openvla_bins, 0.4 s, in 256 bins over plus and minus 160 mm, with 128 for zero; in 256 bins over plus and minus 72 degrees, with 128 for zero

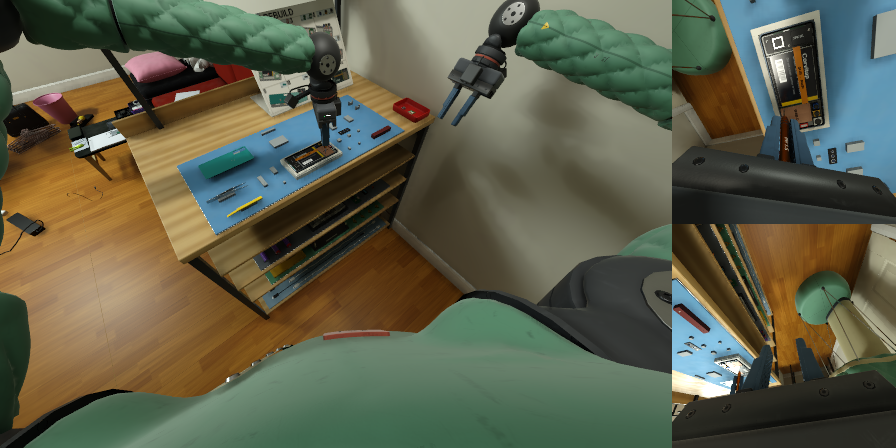R 305 -287 604, -39 74 55, 62 65 -44, 34. L -32 -253 670, 0 55 83, -20 -81 54, 12. Base. Camera 504, 0 -55 -83

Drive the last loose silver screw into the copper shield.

128 128 128 128 128 128 78 128 130 131 128 146 155 1 128 128 128
